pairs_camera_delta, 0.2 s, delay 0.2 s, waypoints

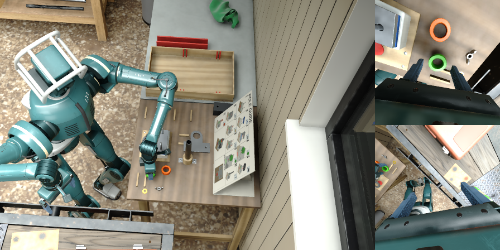R -451 257 1551, -4 54 84, -54 70 -47, 110. L -173 213 2029, -4 54 84, 11 84 -54, 68. Base. Camera 1871, 4 -54 -84

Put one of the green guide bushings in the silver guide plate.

R: position x=+0 y=+0 z=+0 | L: position x=+0 y=+9 z=+12 rotation rx=+0.6 ry=+0.3 rz=-0.1 | base forward=+0 left=+0 turn_left=+0.0
